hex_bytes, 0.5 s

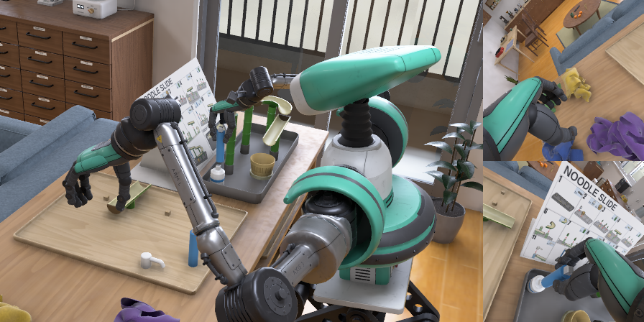R 8 799 1629, -2 100 -2, -80 -1 60, 16, tips 15 28 125, 25 59 127, 6 59 125, -10 43 56, -22 42 50. L -192 605 949, 0 100 1, 95 0 -32, 50, tips 15 -14 124, 21 -79 126, 4 -80 125, -12 -80 122, -27 -82 109. Base. Camera 975, 4 47 88, 100 -9 0

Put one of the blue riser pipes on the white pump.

7F880B99380684683FFD7800800800800800800800800800800800800800800800800800800800800800793800800800800800800800800800800800800800800800800800800
